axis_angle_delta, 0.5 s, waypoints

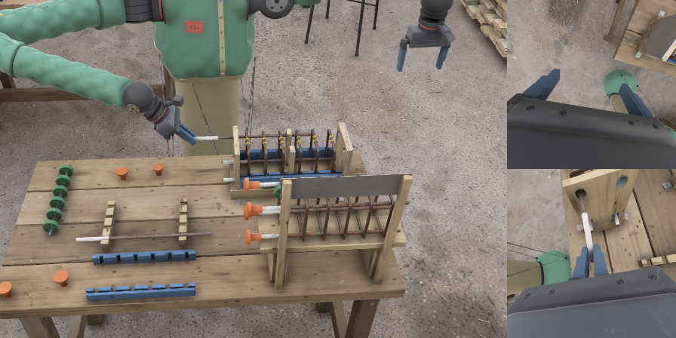R 608 -76 153, 4 67 -74, 100 -5 0, 9. L 555 605 330, 0 0 -100, 0 -100 0, 110. Base. Camera 1837 -67 1154, -73 10 -68, 13 99 2

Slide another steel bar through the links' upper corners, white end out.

right position: 0.4 7.9 0.0; rotation: -0.35 0.70 0.62 0.1; gripper: 0.0
left position: 0.0 0.1 -0.1
base: 0.0 0.0 0.0
